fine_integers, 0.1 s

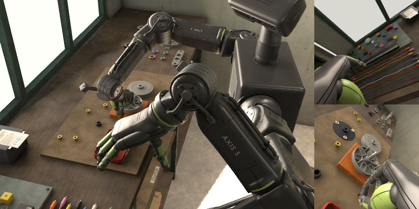R 492 -146 111, -7 -3 -100, -9 -100 3, 3, tips 15 34 124, 16 59 126, 7 45 64, -10 42 58, -22 41 52. L 327 442 456, 0 0 -100, -100 0 0, 96, tips 15 12 123, 21 -106 124, 4 -106 125, -13 -107 122, -28 -104 102. Base. Camera 227 951 976, 9 -80 -59, -99 -12 1
49159,-14560,11115,31080,-1485,-1053,264,1493,3440,12434,1561,5919,12565,650,4488,6446,-1001,4200,5776,-2172,4106,5229,32703,44159,45638,22195,-22204,1,9600,1504,1197,12309,2112,-10565,12424,396,-10618,12530,-1256,-10691,12154,-2815,-10438,10221,0,0,0

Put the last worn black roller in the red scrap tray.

49937,-11743,10059,31189,944,-681,0,1518,4246,12191,1672,5083,12303,642,4426,6494,-1008,4217,5759,-2121,4058,5268,32701,44137,45653,22193,-22203,6,9600,1503,1197,12309,2112,-10565,12424,396,-10618,12530,-1257,-10691,12154,-2815,-10438,10221,-7,-21,-1
